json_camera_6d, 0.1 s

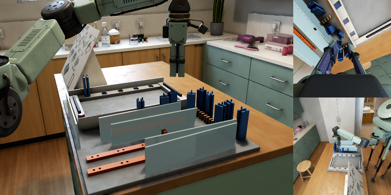R 99 -90 842, 2 93 37, 19 -37 91, 29. Base. Camera 405, -3 -93 -37
{"arm": {"position": [0.099, -0.090, 0.842], "rotation": [-0.981, -0.055, 0.186, 0.193, -0.365, 0.911], "gripper": 0.029}, "base": [0.000, 0.000, 0.000]}

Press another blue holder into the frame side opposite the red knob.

{"arm": {"position": [0.132, -0.071, 0.833], "rotation": [-0.969, -0.063, 0.238, 0.244, -0.365, 0.898], "gripper": 0.029}, "base": [0.000, 0.000, 0.000]}
